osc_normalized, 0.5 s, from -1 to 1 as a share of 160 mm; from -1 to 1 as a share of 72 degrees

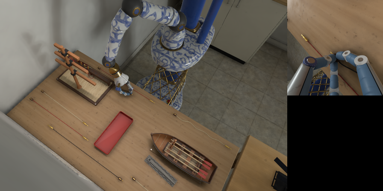R 463 -48 26, 0 57 -82, 1 -82 -57, 5, tips 0 -6 144, 12 4 145, -12 4 146. Base. Camera 964 316 1152, -42 -22 -88, -55 83 6

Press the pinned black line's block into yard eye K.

[-0.004, 0.000, 0.142, 0.000, 0.000, 0.000, 1.00, 0.000, 0.019, -0.012, -0.037, -0.013, -0.033, 0.039, -0.013, -0.030, 0.000, 0.000, 0.000]
